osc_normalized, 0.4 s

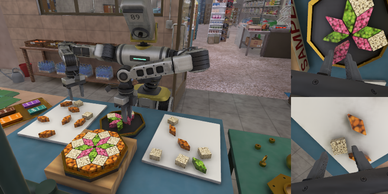R 296 -313 70, 0 0 -100, 92 -39 0, 55. L 403 46 72, 1 0 -100, -98 20 -1, 26. Base. Camera 1028 348 518, -85 -29 -44, -32 95 0

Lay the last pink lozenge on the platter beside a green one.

[-0.015, -0.033, -0.121, -0.001, 0.001, -0.012, 0.00, -0.020, -0.019, -0.143, 0.000, 0.000, 0.000, 0.58, 0.000, 0.000, 0.000]
